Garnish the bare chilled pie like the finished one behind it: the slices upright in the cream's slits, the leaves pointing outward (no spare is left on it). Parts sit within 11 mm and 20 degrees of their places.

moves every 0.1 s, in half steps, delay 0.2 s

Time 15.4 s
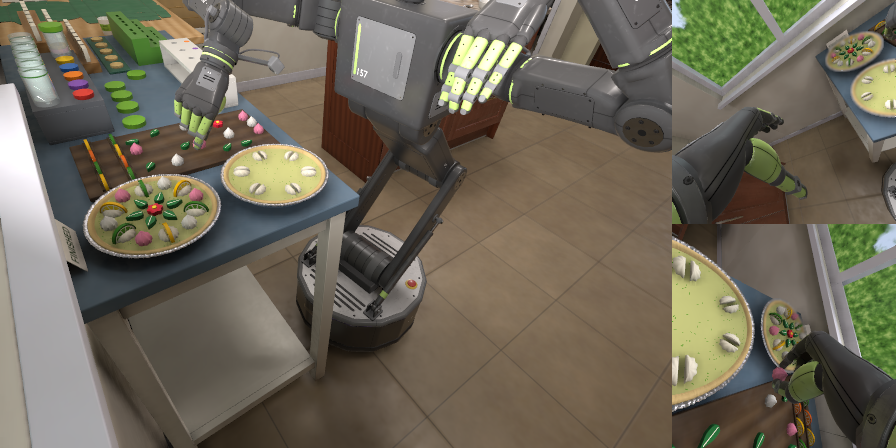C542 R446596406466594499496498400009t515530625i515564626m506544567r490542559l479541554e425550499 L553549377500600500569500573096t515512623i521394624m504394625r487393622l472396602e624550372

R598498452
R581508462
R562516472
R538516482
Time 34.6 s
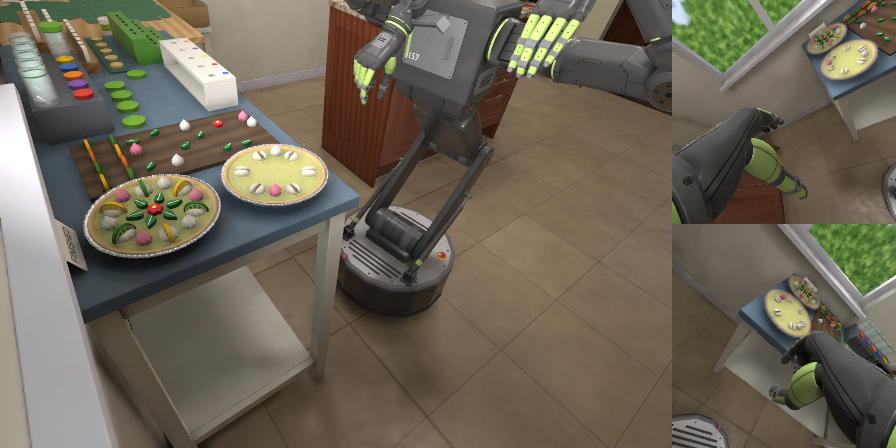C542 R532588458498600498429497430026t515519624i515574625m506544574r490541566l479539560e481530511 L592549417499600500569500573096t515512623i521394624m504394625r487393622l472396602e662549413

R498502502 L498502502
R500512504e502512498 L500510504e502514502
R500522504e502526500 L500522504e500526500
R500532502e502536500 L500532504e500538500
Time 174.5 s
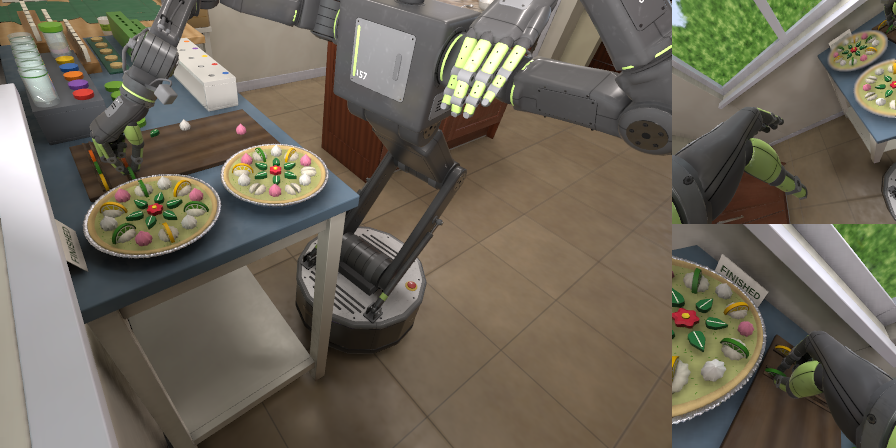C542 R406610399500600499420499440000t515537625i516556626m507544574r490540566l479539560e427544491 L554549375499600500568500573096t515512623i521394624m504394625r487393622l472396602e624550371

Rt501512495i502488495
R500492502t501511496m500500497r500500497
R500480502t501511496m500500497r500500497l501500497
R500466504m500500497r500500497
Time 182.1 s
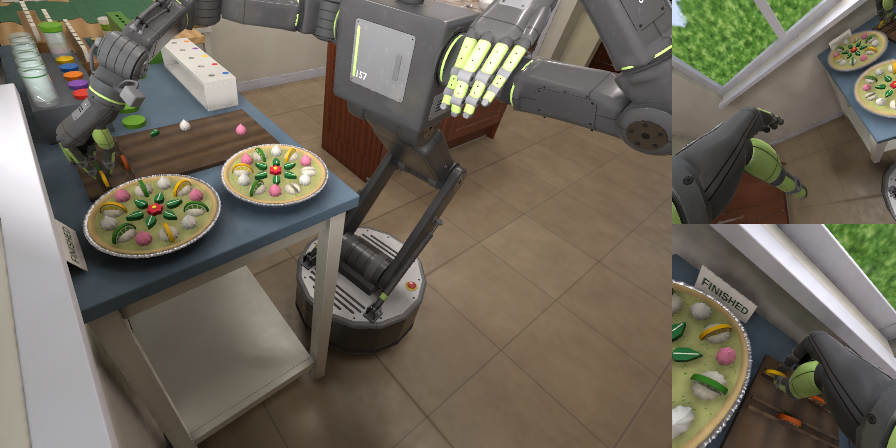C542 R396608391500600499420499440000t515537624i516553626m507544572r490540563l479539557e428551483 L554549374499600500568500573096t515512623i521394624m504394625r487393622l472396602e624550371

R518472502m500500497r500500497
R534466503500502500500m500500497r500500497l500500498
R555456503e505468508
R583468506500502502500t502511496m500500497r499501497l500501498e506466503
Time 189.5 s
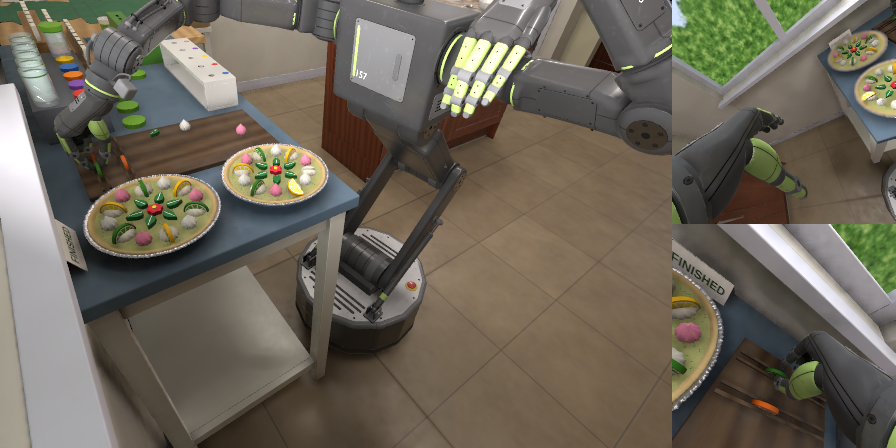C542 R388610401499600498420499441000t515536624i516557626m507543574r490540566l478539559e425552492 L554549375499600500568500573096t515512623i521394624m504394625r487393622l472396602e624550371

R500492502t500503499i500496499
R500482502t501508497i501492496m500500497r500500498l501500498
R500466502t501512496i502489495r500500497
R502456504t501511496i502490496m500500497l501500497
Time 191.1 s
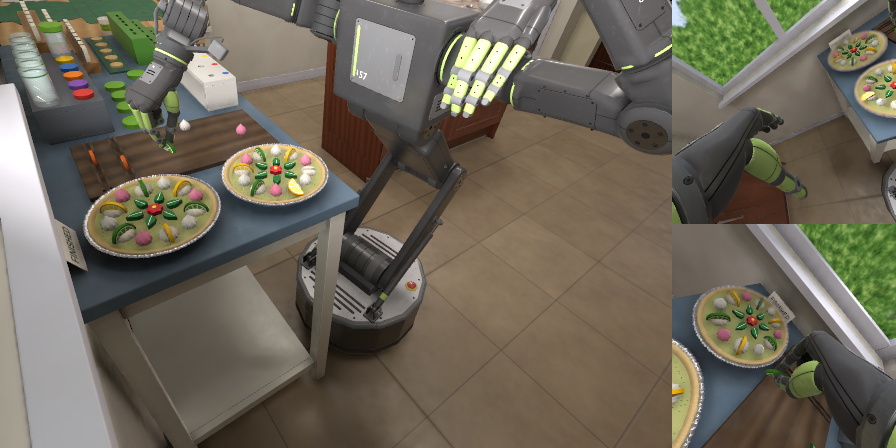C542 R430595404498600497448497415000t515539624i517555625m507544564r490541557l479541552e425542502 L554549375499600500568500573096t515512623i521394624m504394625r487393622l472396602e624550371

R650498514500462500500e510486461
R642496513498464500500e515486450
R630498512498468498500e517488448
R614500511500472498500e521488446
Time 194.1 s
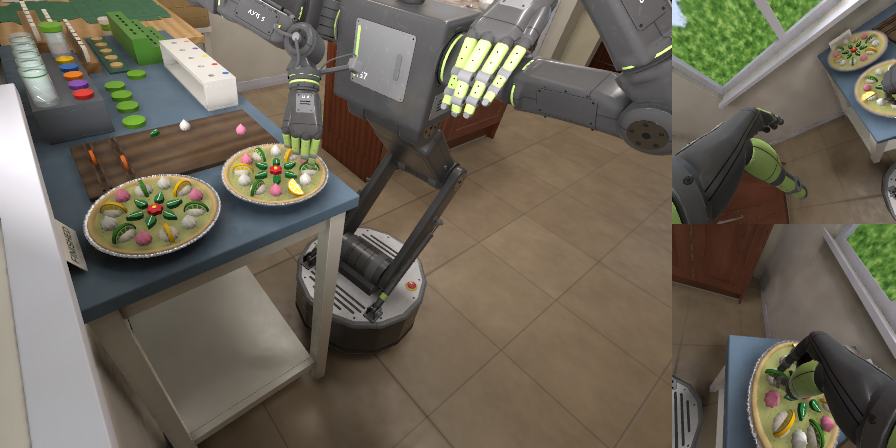C542 R497605409501600500507500400000t515537624i516556625m507545563r490542556l478542551e432542478 L554549375499600500568500573096t515512623i521394624m504394625r487393622l472396602e624550371

R500474504t500498500i499502500m500498507r500497503l501498505
R498468504t500494500i499506500m500499505r500499506l500499504
R487472513t500483500i499518500m499499507l501498504
R474476525t500472500i499528500m499501504r500500504l500499504
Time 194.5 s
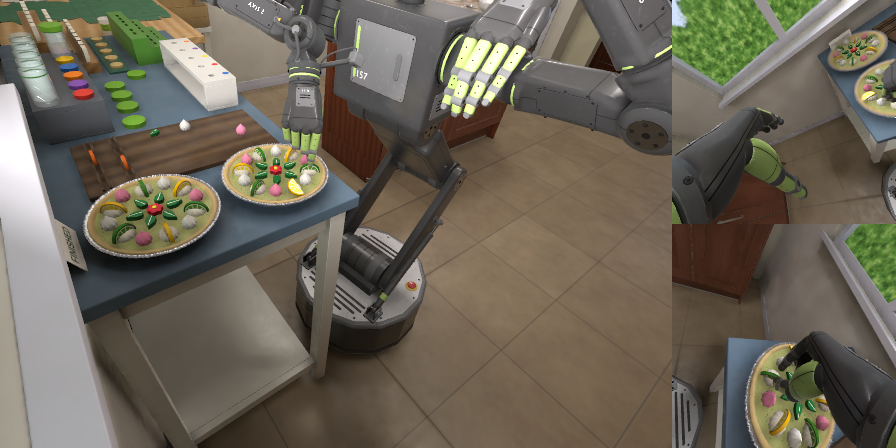C542 R497601409501600500507500400004t515534624i516560625m507545565r490541558l478541552e433538479 L554549374499600500568500573096t515512623i521394624m504394625r487393622l472396602e624550370

R452470545t500465500i499535500m500500502l501499504
R432458565500502500500t501472500i501527499m500500503r500500502
R413448581i501516498r500500502e471496641
R400442590500502500500t500491498i501507498l500500501e481506663
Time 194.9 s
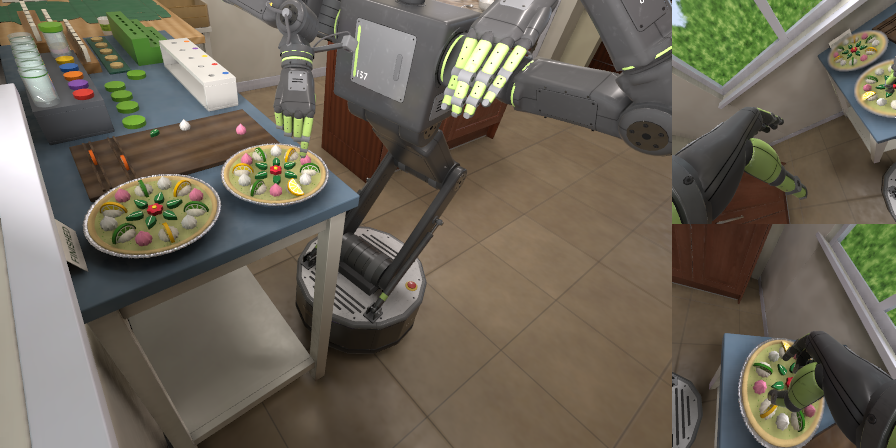C542 R491595415501600500507500400044t515507625i514588626m506544571r490540563l478539558e430536489 L554549374499600500568500573096t515512623i521394624m504394625r487393622l472396602e624550370

R396438594r500500502
R398440594
R407446583502502500500
R422454570
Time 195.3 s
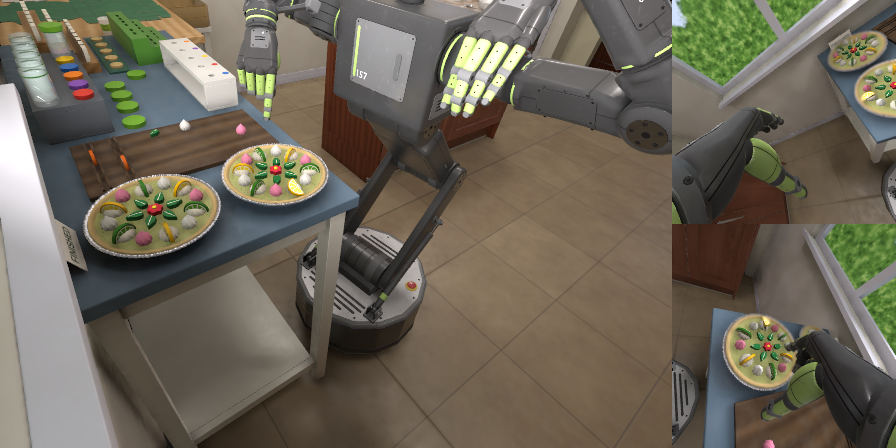C542 R471583433501600499505499400070t515489623i515604624m506544574r490540565l479539559e426539523 L554549375499600500568500573096t515512623i521394624m504394625r487393622l472396602e624550371

R444466550
R463478532
R481488514
hold
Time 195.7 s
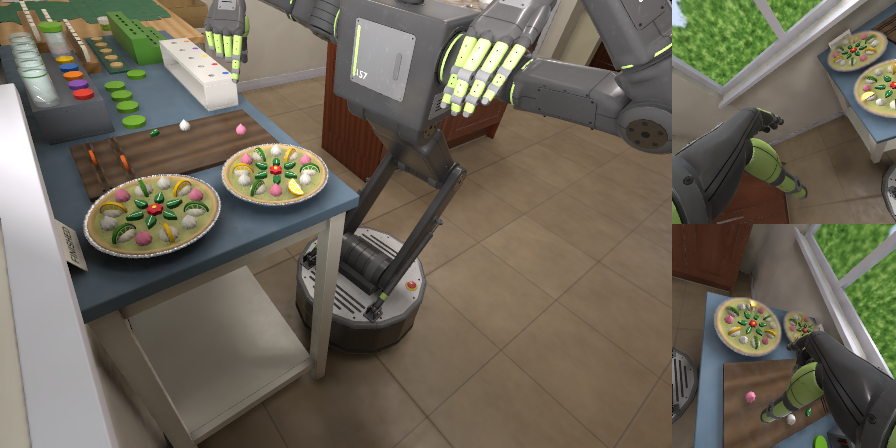C542 R454573449501600499504499400072t515488623i515605624m506544574r490540566l479539560e431546544 L554549375499600500568500573096t515512623i521394624m504394625r487393622l472396602e624550371

hold
hold
hold
hold
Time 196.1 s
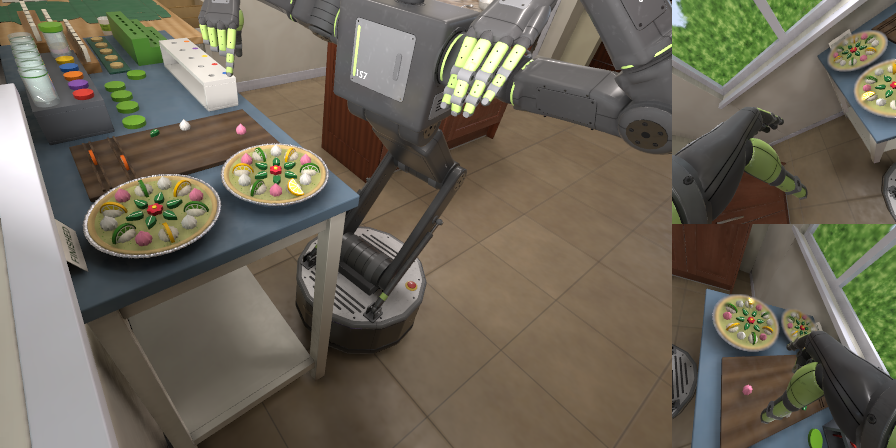C542 R452572451500600500504500400072t515488623i515605624m506544574r490540566l479539560e431547545 L554549375499600500568500573096t515512623i521394624m504394625r487393622l472396602e624550371

hold
R500500500
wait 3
R505502491500504502500t500516502i500489502
R512506483500508504500
R519512472498512504500t500514501i500488501e495476472
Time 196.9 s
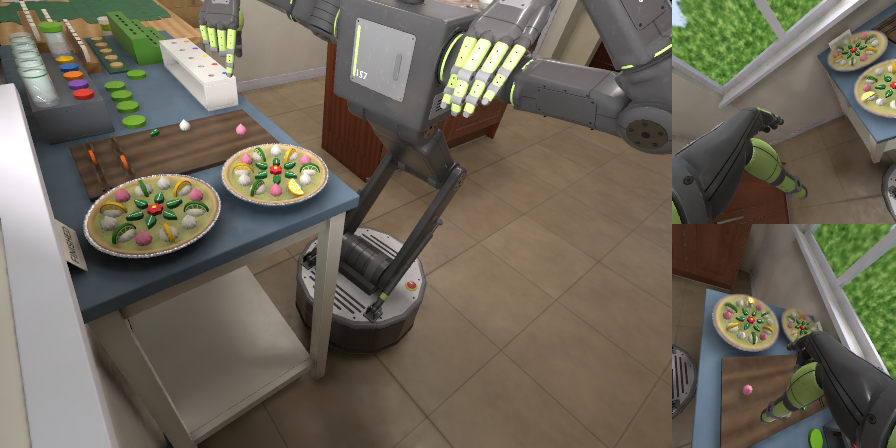C542 R452572451500600500503500400072t515488623i515605624m506544574r490540566l479539560e431547545 L554549375499600500568500573096t515512623i521394624m504394625r487393622l472396602e624550371

R525516463499516506500t500509500i500489500
R532518455501520508500t500509499i500490499
R539524446501524508500t500511500i500490500
R544528434501528510500t500510500i500489500
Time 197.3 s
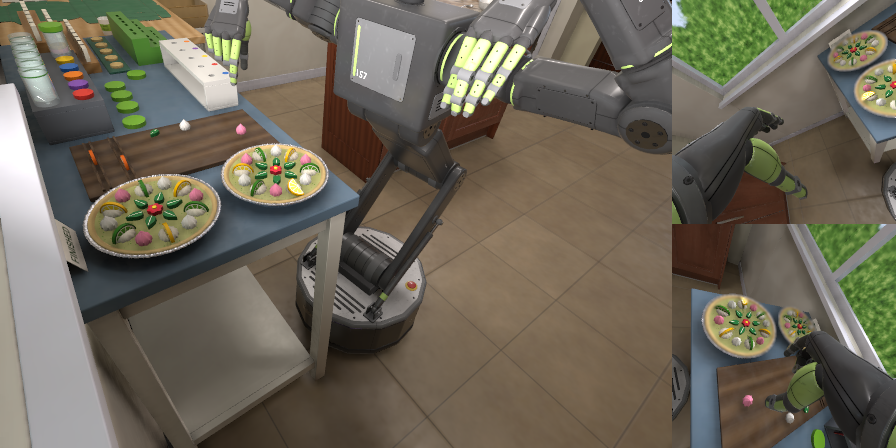C542 R456575444496600500493500400045t515506625i515589626m506544574r490540566l479539560e430542539 L554549375500600500568500573096t515512623i521394624m504394625r487393622l472396602e624550371

R551532427501532510500t500510500i500488500
R557534420501536510500t500509500i500488500
R556534416501536512500t500508500i500495500e545448335
R558534416503536512500t500502500i500496500e563458335
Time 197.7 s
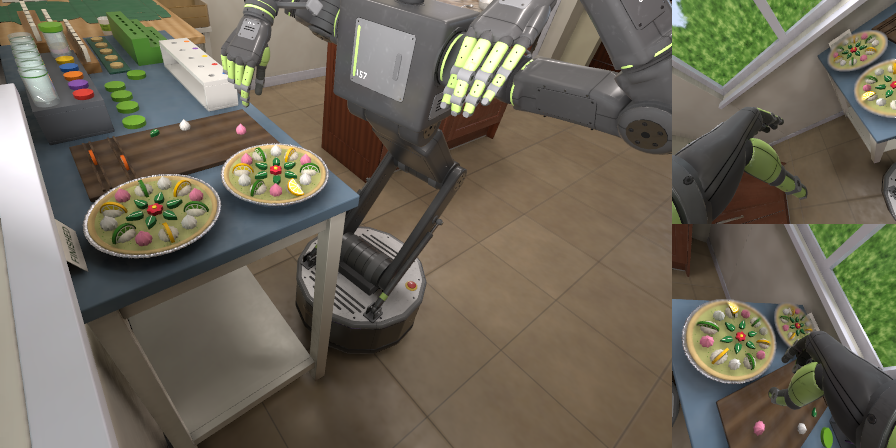C542 R466582429490599503471500404026t515518625i515575625m506544574r490540566l479539560e428532515 L554549375500600500568500573096t515512623i521394624m504394625r487393622l472396602e624550371

R558534418503536512500e577476342
R557536420505534510500t500504499i500493499m500500499r500500499l500500499e585494357
R555534424505532510500t500501500i500499500m500500501r499500500l501500500
R548528435505530508500t500505499i500496499m500499500r500500499
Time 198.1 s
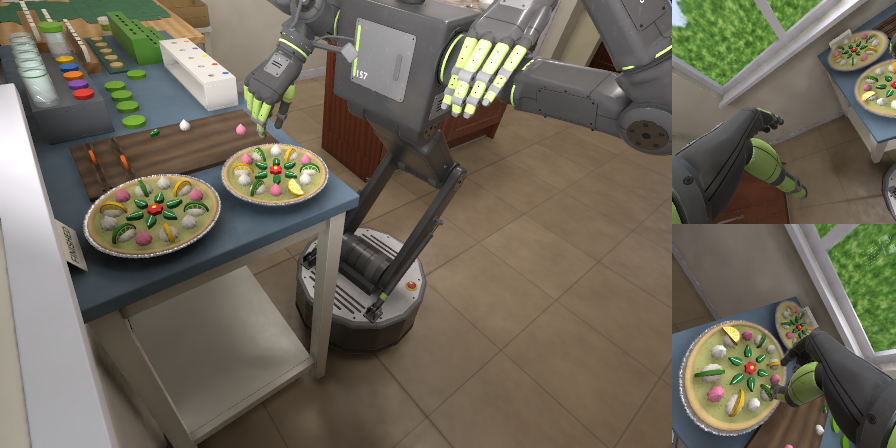C542 R479590410484598511446500416020t515522625i516570626m506544574r490540566l479539560e440523479 L554549374499600500568500573096t515512623i521394624m504394625r487393622l472396602e624550371

R541522444503526508500t500499500i500502500m500500501r500500501l500500501e570530417
R534518453503520506500e556542432
R529516463502516504500t500499500e541548448
R520514474502512504500e529542463
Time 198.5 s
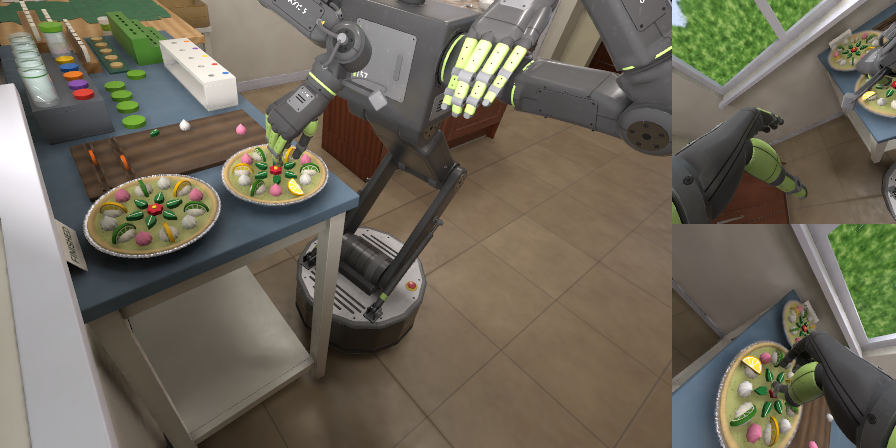C542 R488597395481596518429500429015t515525624i516567625m506543574r490540566l479539560e457527455 L554549374499600500568500573096t515512623i521394624m504394625r487393622l472396602e624549370

R514510483500508502500e524530474
R507504493500504500500e513514487
hold
hold
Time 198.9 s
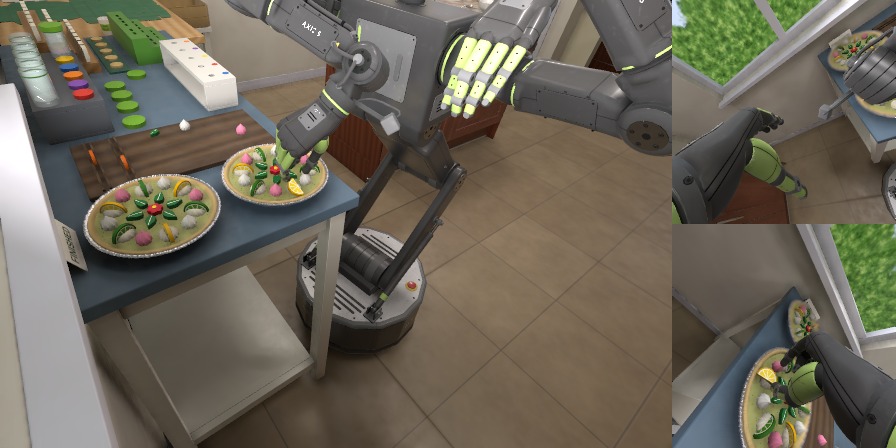C542 R493600389482596522424500435016t515525624i516569625m506544574r490540567l478539560e464536447 L554549374499600500568500573096t515512623i521394624m504394625r487393622l472396602e624549370

hold
hold
hold
hold
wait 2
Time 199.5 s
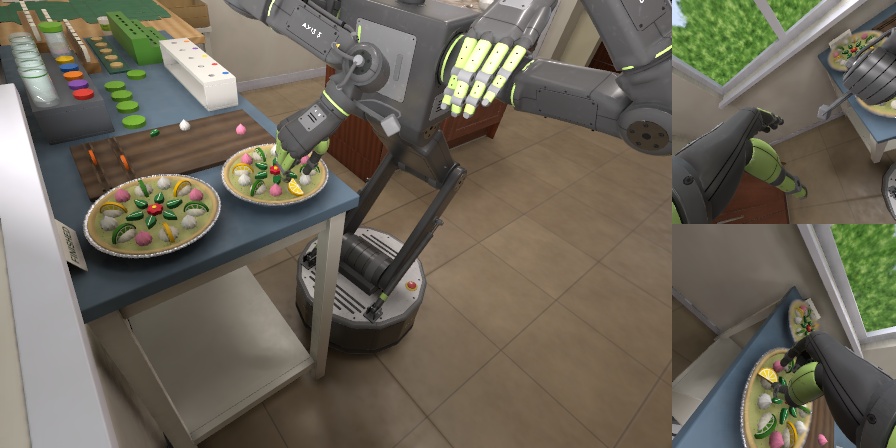C542 R493600389482596522424500436016t515525624i516569625m506544574r490540567l478539560e464536446 L554549374499600500568500573096t515512623i521394624m504394625r487393622l472396602e624549370

hold
R496514504e495522494
R494530505e491542491
R496532504e493544491
R498526502500500500500e497534492
R500516502e501528492
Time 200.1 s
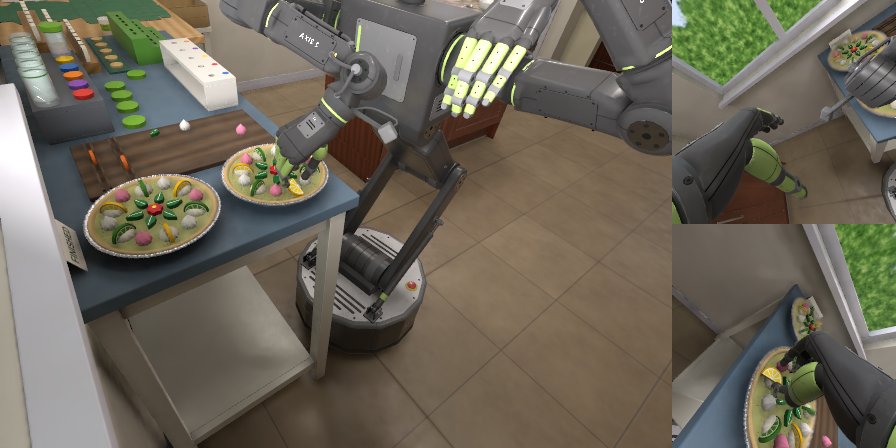C542 R492604390482596522424500436016t515525624i516569625m506544574r490540567l478539560e462541446 L554549374499600500568500573096t515512623i521394624m504394625r487393622l472396602e624549370

R500508504e498522496
R500504504
hold
hold
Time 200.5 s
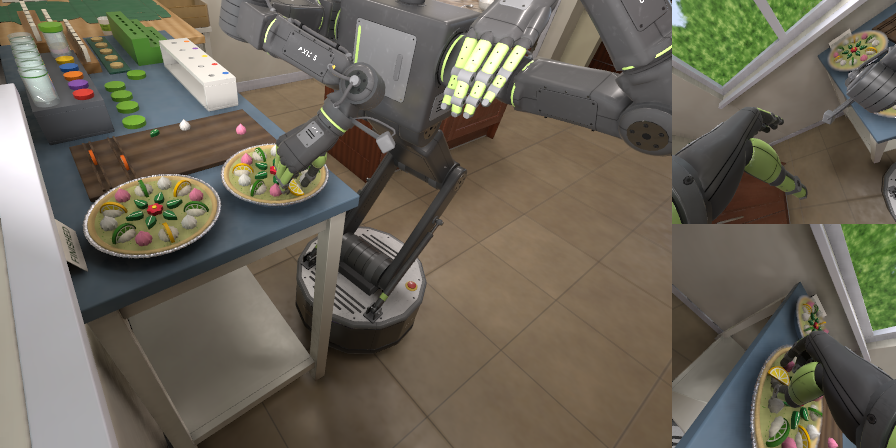C542 R492608390482596522424500436016t515525624i516569625m506544574r490540567l478539560e461547445 L554549374499600500568500573096t515512623i521394624m504394625r487393622l472396602e624549370

hold
R500500502
R500502502t500504500i499497500
hold
Rt500504500i500496500
Rt500503500i500496500
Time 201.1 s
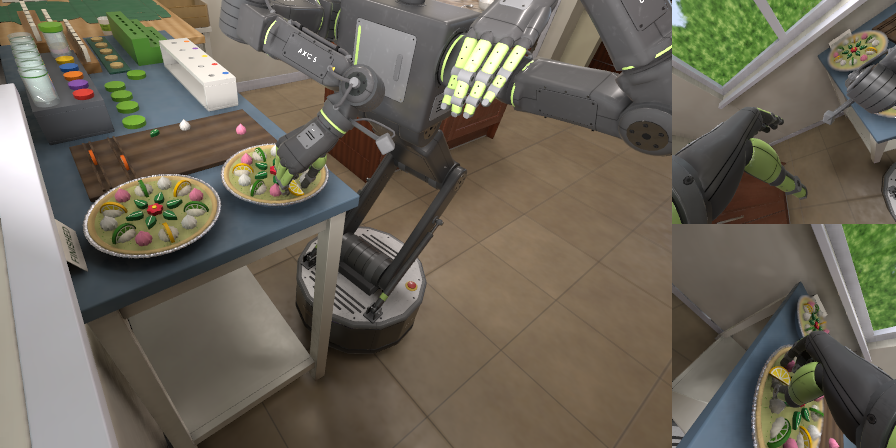C542 R492608390482596522424500436016t515525624i515568625m506544574r490540567l478539560e461548445 L554549374499600500568500573096t515512623i521394624m504394625r487393622l472396602e624549370

Rt500503500i500496500
Rt500503500i500496500
Rt499500500i500499500
Rt500504499i501495499m500500498r500501498l501500498
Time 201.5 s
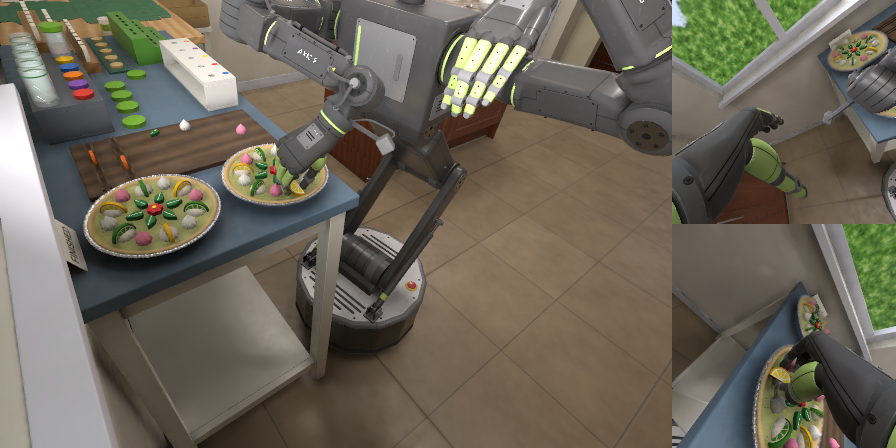C542 R492608390482596522424500436010t515529624i515565625m506544574r490540567l478539560e461548445 L554549374499600500568500573096t515512623i521394624m504394625r487393622l472396602e624549370

Rt500505498i501495498m500500497r500500497l501500497
Rt501507498i501494498m500500497
Rm500500497r500500497l500500497
Rm500500497r500500497
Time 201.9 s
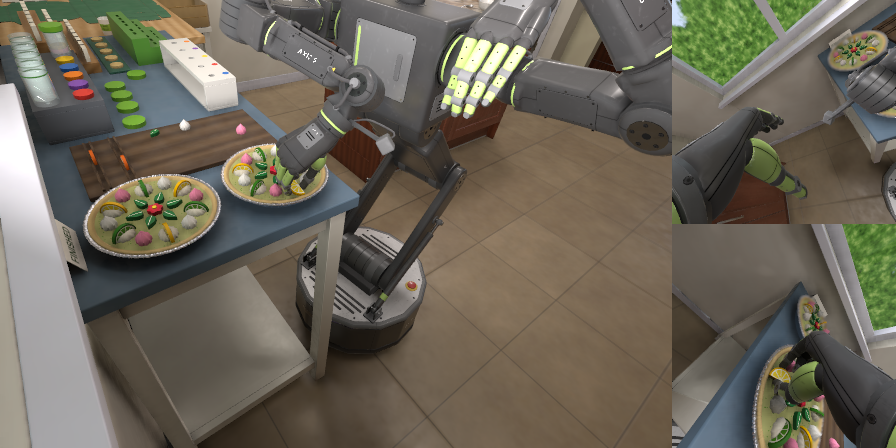C542 R492608390482596522424500436009t515530624i516563625m506544573r490540565l479539558e461548445 L554549374499600500568500573096t515512623i521394624m504394625r487393622l472396602e624549370

Rm500500497r500500497l500501498
Rm500500497r500501498l500501498
R500494502
R500492502
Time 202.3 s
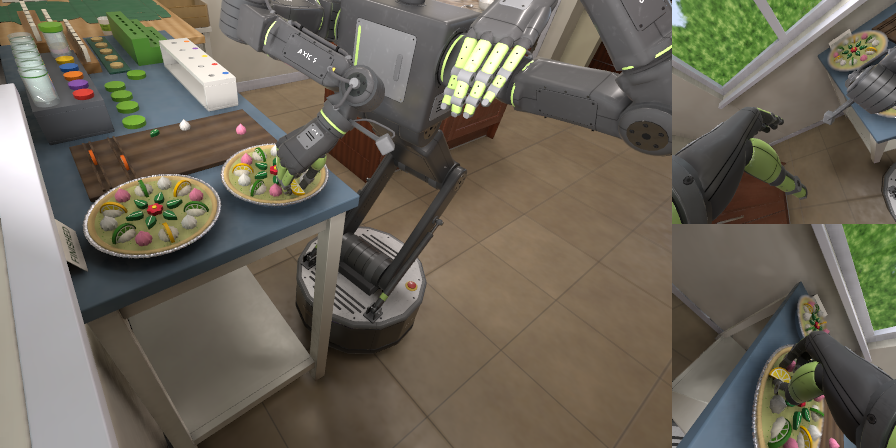C542 R492608390482596522424500436009t515530624i516563625m506544569r490540561l479539555e461548445 L554549374499600500568500573096t515512623i521394624m504394625r487393622l472396602e624549370

R500488504m500500499r499501498l500501499
R500484504
R500478502
R500474502
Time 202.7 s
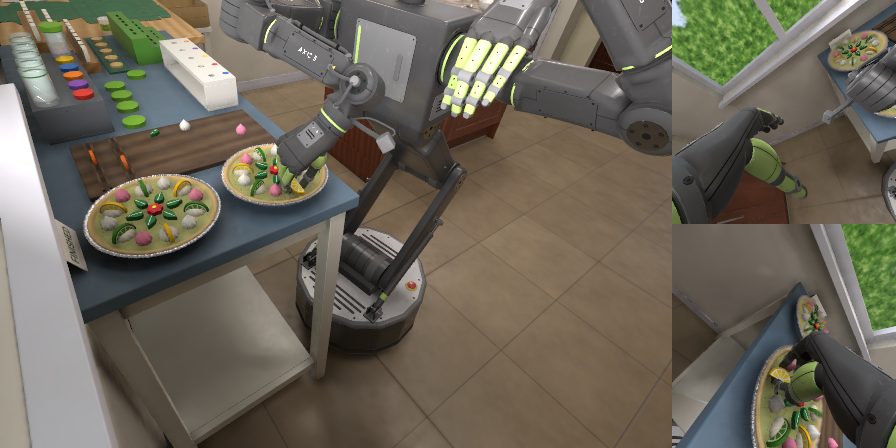C542 R492607390482596522424500436009t515530624i516563625m506544567r490541560l479540554e461547445 L554549374499600500568500573096t515512623i521394624m504394625r487393622l472396602e624549370

R500470502
R498470502
R498480504
R500492504
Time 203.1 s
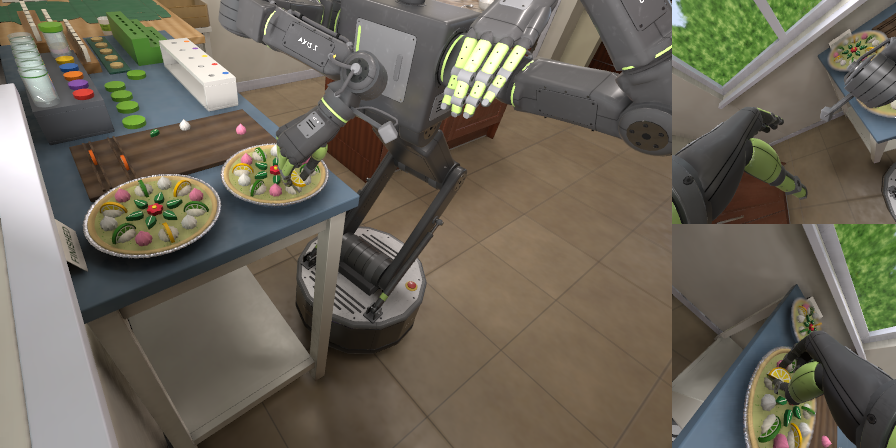C542 R492603390482596522424500436009t515530624i516563625m507544567r490542559l478541553e461545445 L554549374499600500568500573096t515512623i521394624m504394625r487393622l472396602e624549370

hold
hold
hold
R491488509
R478480518498502498500
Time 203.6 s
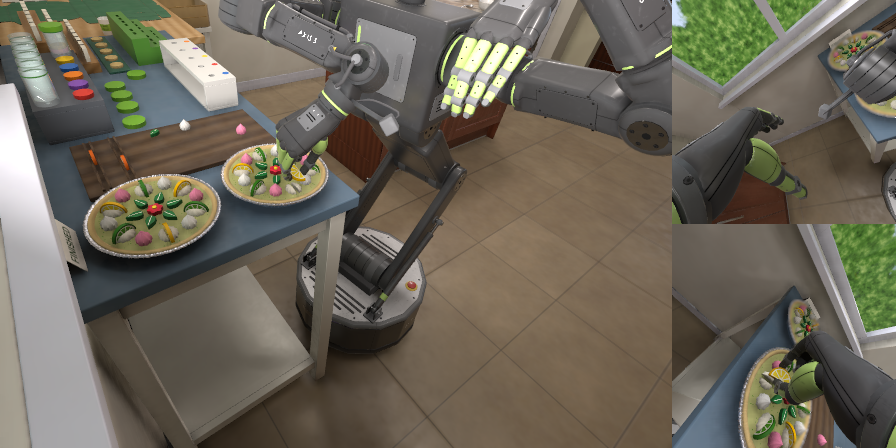C542 R492600390482596522424500436009t515530624i516563625m507544567r490542559l478541553e461544446 L554549374499600500568500573096t515512623i521394624m504394625r487393622l472396602e624549370

R455478534494502497500e455472538
R431482551491502493500e434462563
R406488567489502491500e410476589
R391496579489502491500e398498612
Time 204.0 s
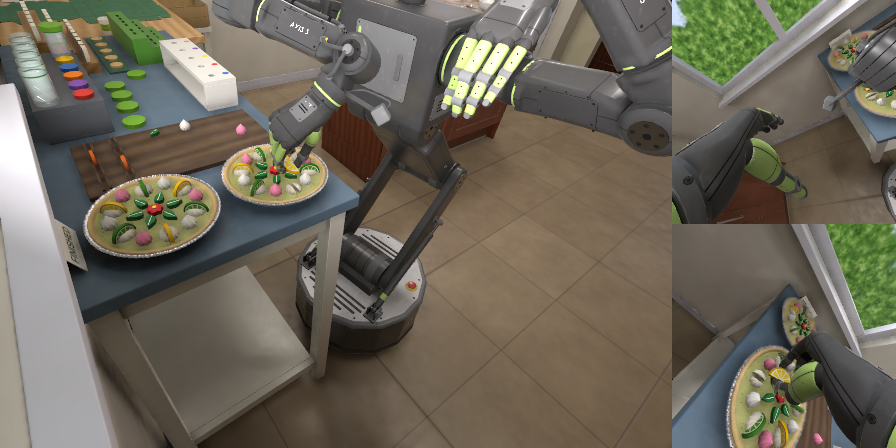C542 R487597393483596520423500436009t515530624i516563625m507544567r490542559l478541553e456541450 L554549374499600500568500573096t515512623i521394624m504394625r487393622l472396602e624549370

R380498588489504489500e400510634
R376500590487504489500e410520653
R382508588487504489500
R391520581489504491500
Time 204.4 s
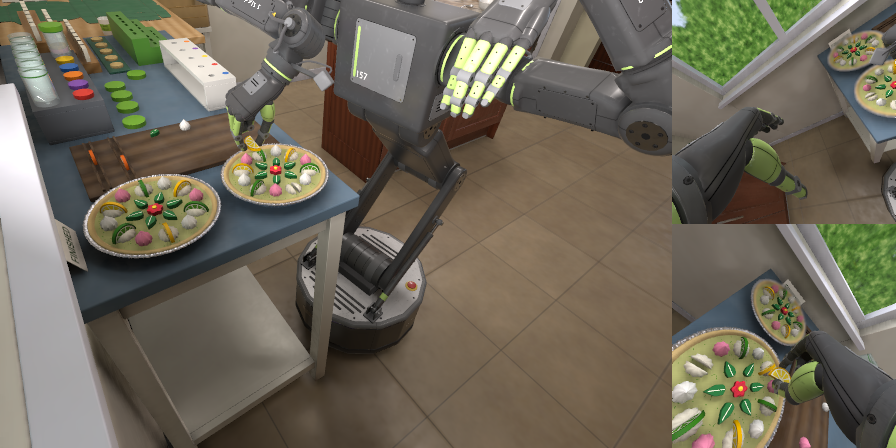C542 R464596409490599512422500438009t515530624i516563625m507544567r490542559l478541553e435539475 L553549375499600500568500573096t515512623i521394624m504394625r487393622l472396602e624550370

R408532567491504493500
R429542553491502495500
R451534537494502497500
R470520523496502496500
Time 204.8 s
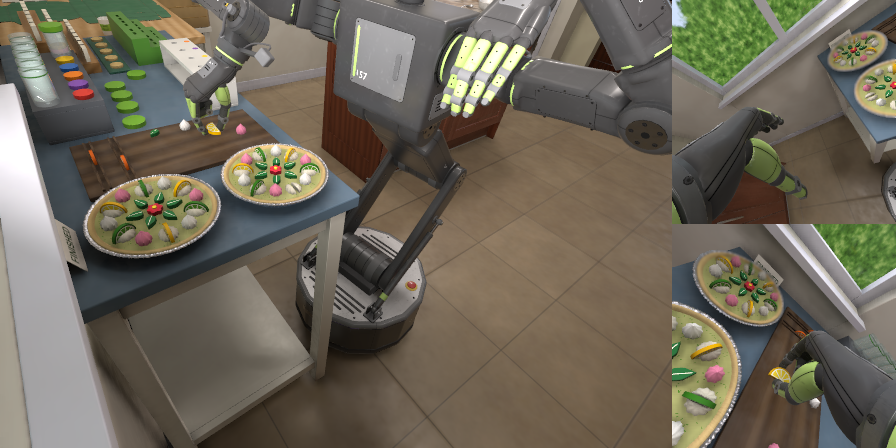C542 R441600426497600503420499440009t515530624i516563625m507544567r490542559l478541553e424547508 L554549375499600500568500573096t515512623i521394624m504394625r487393622l472396602e624550371

R487510511
R496502504
hold
hold
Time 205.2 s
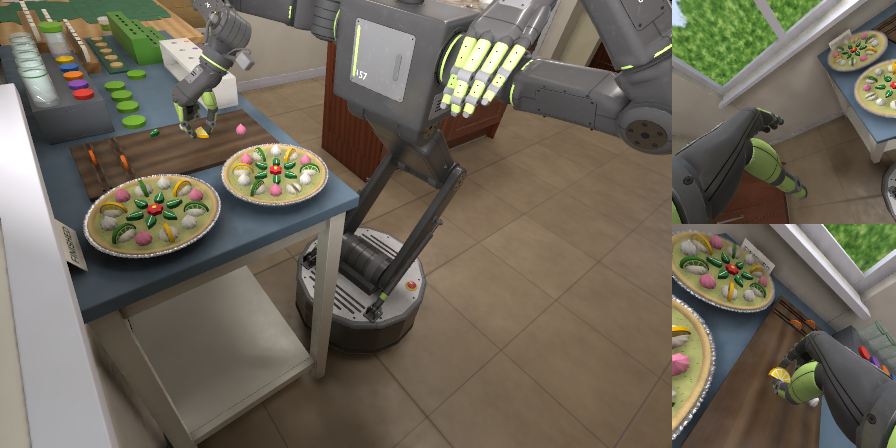C542 R433605432500600499420499440009t515530624i516563625m507544567r490542559l478541553e423552519 L554549375499600500568500573096t515512623i521394624m504394625r487393622l472396602e624550371

hold
hold
R500498500
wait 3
R500510500
R500522498498498500500
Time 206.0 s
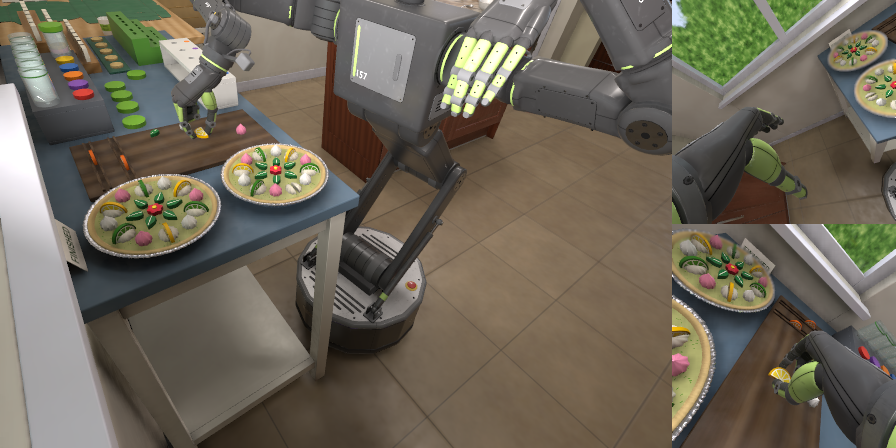C542 R433605431500600499420499440009t515530624i516563625m507544567r490542559l478541553e423552519 L554549375499600500568500573096t515512623i521394624m504394625r487393622l472396602e624550371

R500528500
R498524502
R500516502
R500508502t501504499i500496499
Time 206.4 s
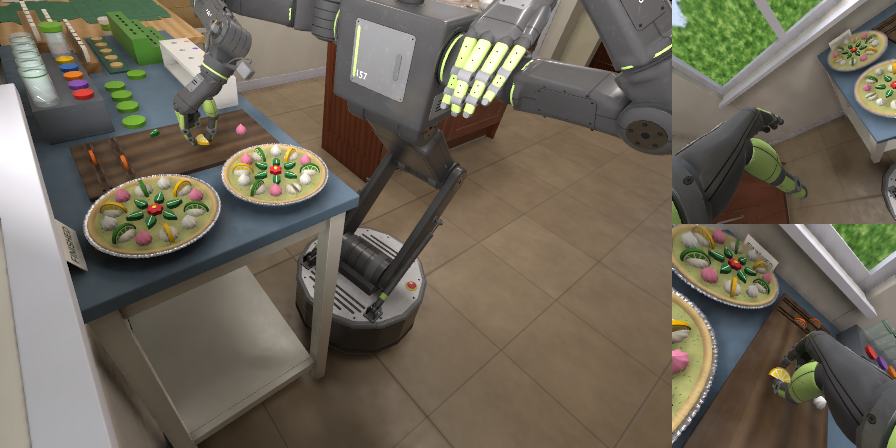C542 R433610431499600499420499440009t515530624i516563625m507544567r490542559l478541553e423554518 L554549375499600500568500573096t515512623i521394624m504394625r487393622l472396602e624550371

R500504502t500501500i500499500
Rt500499500i500501500
Rt500497500i500503500
Rt500495500i500505500
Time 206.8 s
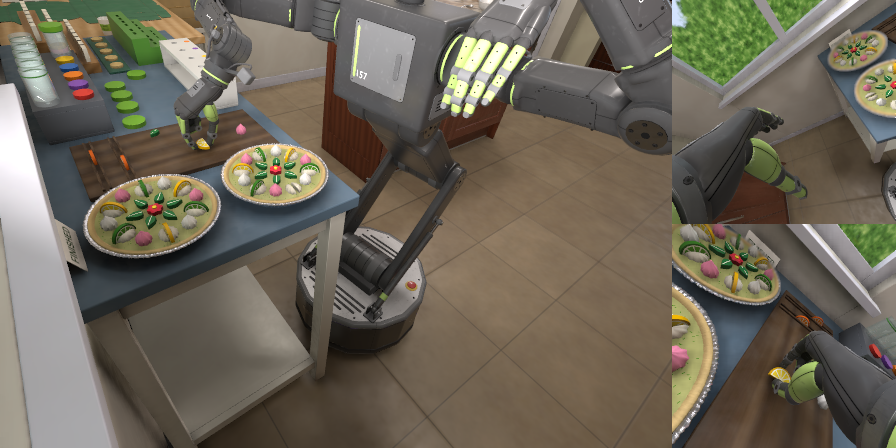C542 R433612431500600498420499440009t516529624i515563625m507544567r490542559l478541553e423556518 L554549375499600500568500573096t515512623i521394624m504394625r487393622l472396602e624550371

Rt500496500i500504500
Ri500503500m500500502r500500502l500500502
Rt500498500i500502500m500501503r500498503
Rm500500506r501498504l501498503
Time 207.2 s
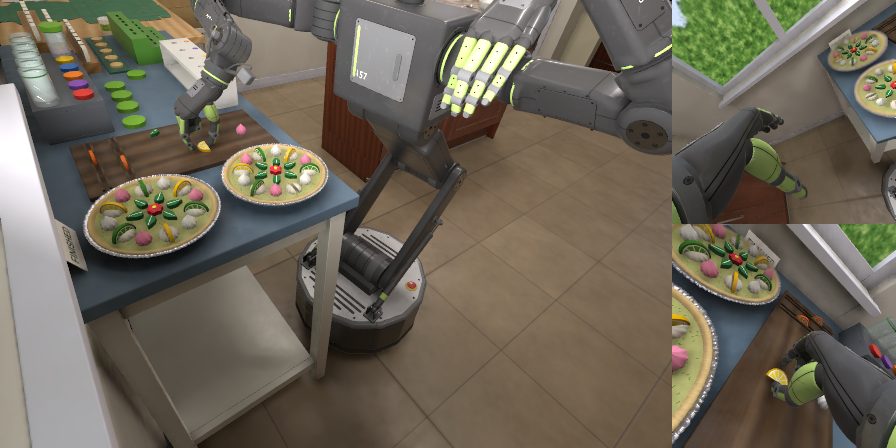C542 R433612431499600498420499440016t515525624i515568625m507544567r490542559l478541553e423556518 L554549375499600500568500573096t515512623i521394624m504394625r487393622l472396602e624550371

Rm500500502r500498503l501498503
Rm500500502r500500502l501499503
Rm500500502r500500502
Rm500499503r500500502l500500502
R500496502t500498500i500502500m500500502r500500502
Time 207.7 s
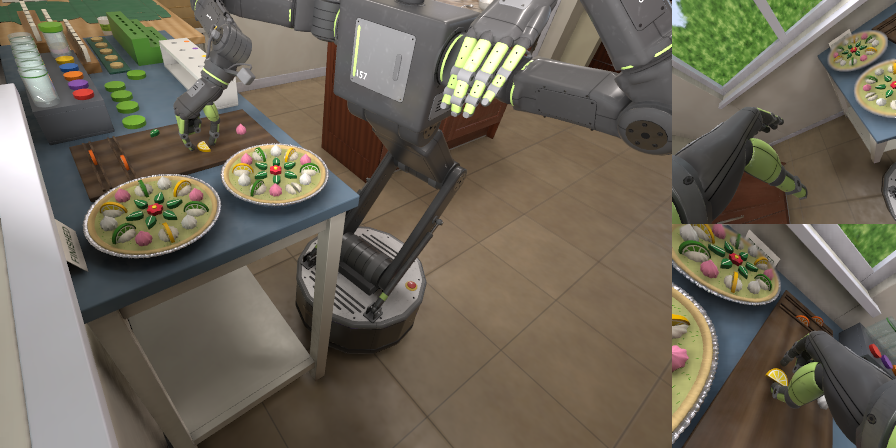C542 R433612431499600498420499440018t515524624i515570625m507544571r490539564l479539558e423556518 L554549375499600500568500573096t515512623i521394624m504394625r487393622l472396602e624550371

R500488502m500500501
R500478502t500493500i500507500r500501501
R500462500t500492500i500508500
R502452500
R502466502
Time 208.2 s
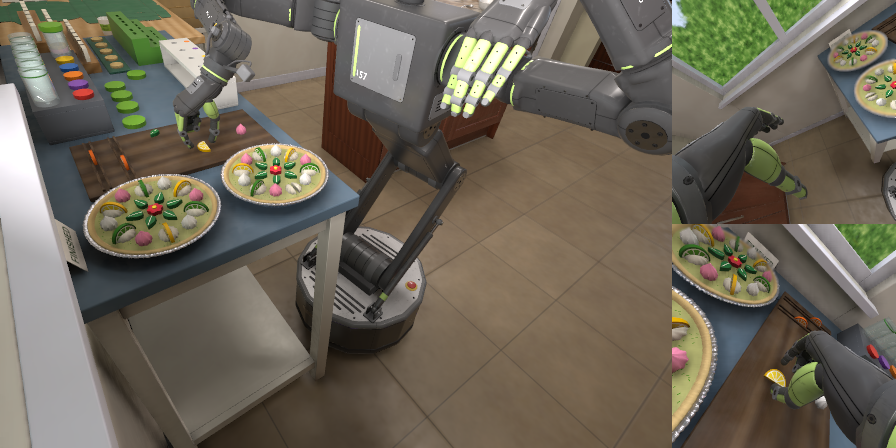C542 R433610431499600498420499440022t515521624i516572625m507544574r490540566l478539559e423555519 L554549375499600500568500573096t515512623i521394624m504394625r487393622l472396602e624550371

R500488502500500498500
hold
hold
hold
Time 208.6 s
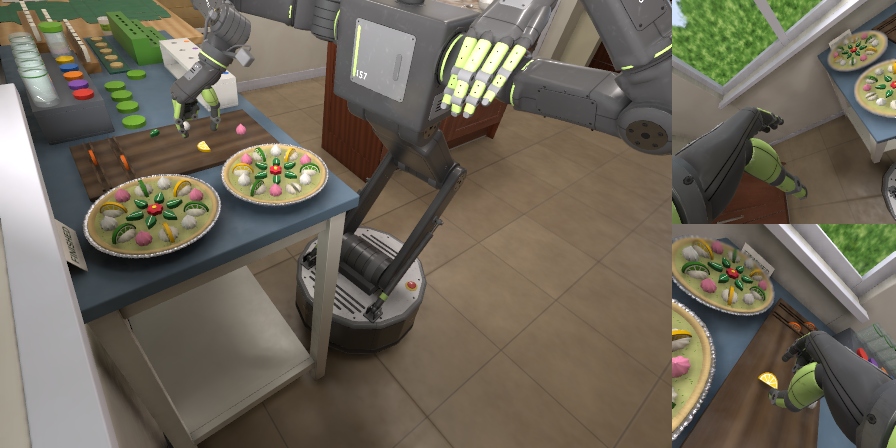C542 R433604431500600498420499440032t515515624i515579625m507544574r490540566l478539559e423553519 L554549375499600500568500573096t515512623i521394624m504394625r487393622l472396602e624550371

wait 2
Rt500497501i499504501
Rt500489501i499513501
Rt500481501i500521500
Rt500478499i500520498
Rt500483497i501514497
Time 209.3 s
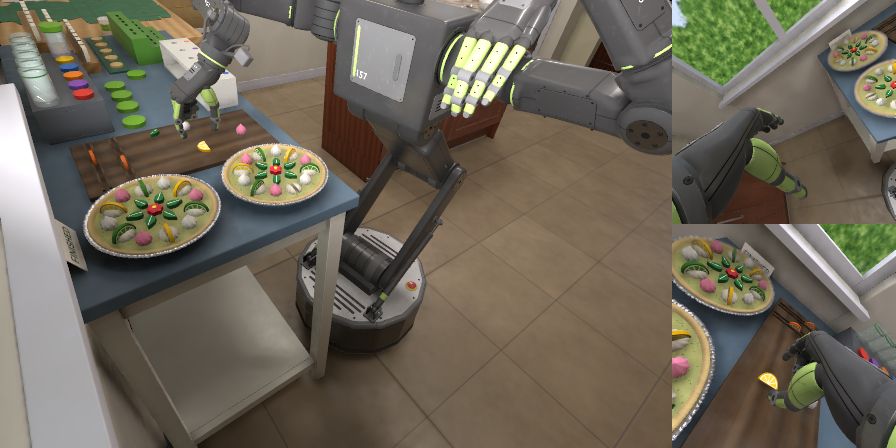C542 R433604431500600498420499440038t515511625i515584626m507544574r490540566l478539559e423553519 L554549375499600500568500573096t515512623i521394624m504394625r487393622l472396602e624550371

Rt500491498
hold
hold
hold
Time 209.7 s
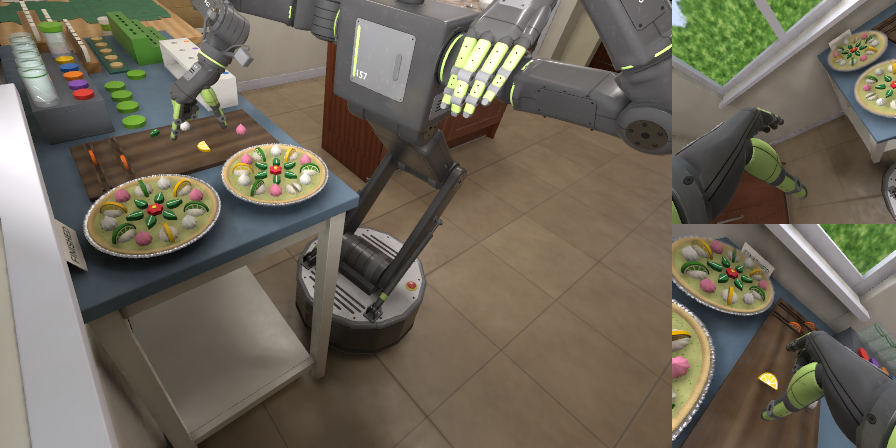C542 R433604431500600498420499440070t515489623i515604624m507544574r490540566l478539559e423553519 L554549375499600500568500573096t515512623i521394624m504394625r487393622l472396602e624550371

R500498502500490500500t500508502i499496501
R500500502500474500500t500516501i499488501
R502504504500454500500t500515500i499488501e504504542
R503508506500436500500t500511496i500492499
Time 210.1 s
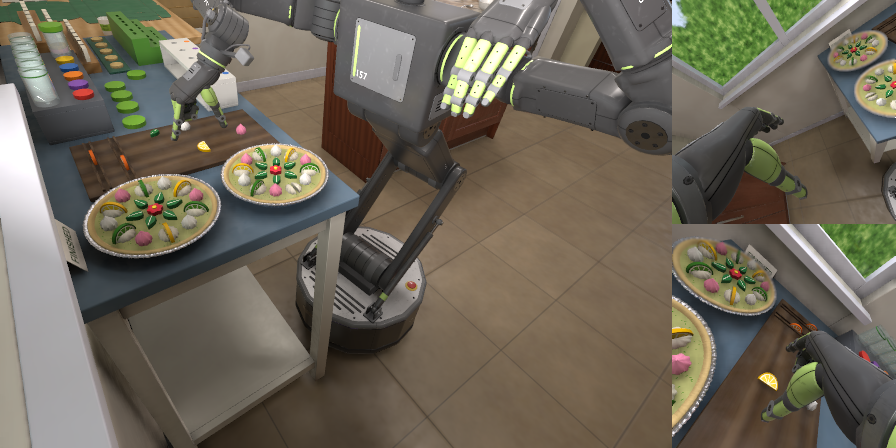C542 R433604431500600498424499435066t515491624i515600625m507544574r490540566l478539559e423553520 L554549375499600500568500573096t515512623i521394624m504394625r487393622l472396602e624550371

R501508506500424500500t500509491i500492491
R501510508500418500500t501510485i501490486
R503508506500416500500t501508492i501493492
R502506504500418500500t500503499i501497498m500500498r500500498l501500498
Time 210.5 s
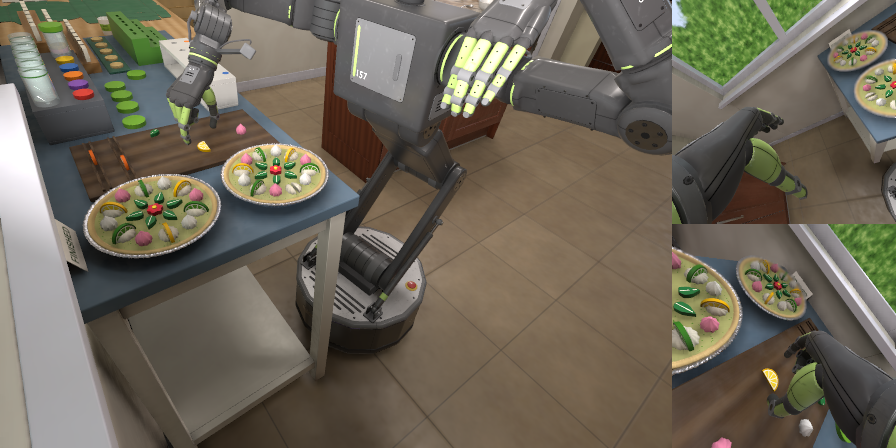C542 R433606432500600500464500407041t515509619i515585622m507544574r490540566l478539559e425555529 L554549375499600500568500573096t515512623i521394624m504394625r487393622l472396602e624550371

R502506504498422500500t499501497i500499495m500500501r499500500l501500500
R503508506498422500500t500502496i500499498m499500500r500500499e496506484
R503508506500426500500t500500495i500500494m500500501r500500501l500500501
R502504504498444500500t500501499i500500501
